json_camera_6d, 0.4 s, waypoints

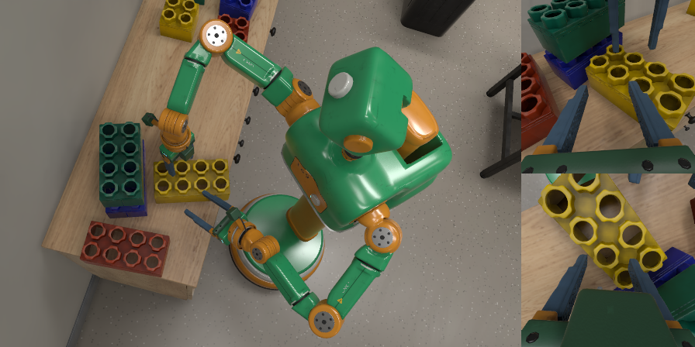R -209 -27 1224, -9 37 93, -64 69 -34, 56. L -159 78 1193, -74 -42 52, 63 -70 33, 55. Camera 1285, 14 -32 -94
{"right": {"position": [-0.209, -0.027, 1.224], "rotation": [0.762, 0.623, -0.177, -0.642, 0.689, -0.336], "gripper": 0.056}, "left": {"position": [-0.159, 0.078, 1.193], "rotation": [-0.224, -0.577, -0.785, 0.633, -0.699, 0.333], "gripper": 0.055}}

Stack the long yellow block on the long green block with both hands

{"right": {"position": [-0.210, -0.014, 1.258], "rotation": [0.769, 0.614, -0.174, -0.633, 0.699, -0.332], "gripper": 0.056}, "left": {"position": [-0.161, 0.079, 1.196], "rotation": [-0.228, -0.578, -0.784, 0.634, -0.699, 0.331], "gripper": 0.055}}
